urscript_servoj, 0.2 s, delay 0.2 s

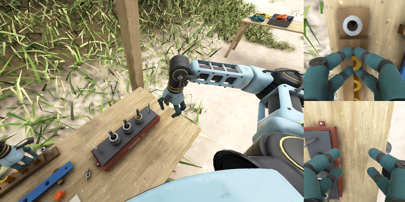R joints 79 66 -77 129 -92 95 38, 373 -219 250, 0 0 -100, -91 -42 0, 44, tips 19 -30 131, 19 31 131, -19 31 131, -19 -30 131. L joints 84 70 -115 77 -85 59 -149, 456 482 69, 0 0 -100, -91 -42 0, 0, tips 18 6 132, 19 -10 131, -19 -8 132, -19 7 132. Torso joints 779. Base. Camera 125 -27 675, 59 -23 -77, -36 -93 0
servoj([1.3736, 1.1512, -1.3470, 2.2543, -1.6092, 1.6537, 0.6546]) # right
rq_move(154) # right
set_thumb([0.019, -0.030, 0.131]) # right
set_index([0.019, 0.031, 0.131]) # right
set_middle([-0.019, 0.031, 0.131]) # right
set_ring([-0.019, -0.030, 0.131]) # right
servoj([1.4584, 1.2131, -2.0017, 1.3434, -1.4847, 1.0360, -2.5962]) # left
rq_move(255) # left
set_thumb([0.018, 0.006, 0.132]) # left
set_index([0.019, -0.010, 0.131]) # left
set_middle([-0.019, -0.008, 0.132]) # left
set_ring([-0.019, 0.007, 0.132]) # left
set_torso([0.779])
set_base([0.000, 0.000, 0.0000])

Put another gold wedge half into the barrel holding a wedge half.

set_index([0.019, 0.030, 0.131]) # right
set_middle([-0.019, 0.032, 0.131]) # right
set_ring([-0.019, -0.031, 0.131]) # right
servoj([1.4715, 1.2219, -1.9975, 1.3557, -1.4902, 1.0519, -2.5918]) # left
set_thumb([0.018, 0.001, 0.129]) # left
set_index([0.019, -0.004, 0.128]) # left
set_middle([-0.019, 0.000, 0.128]) # left
set_ring([-0.019, -0.001, 0.128]) # left
set_base([0.000, 0.000, -0.0002])
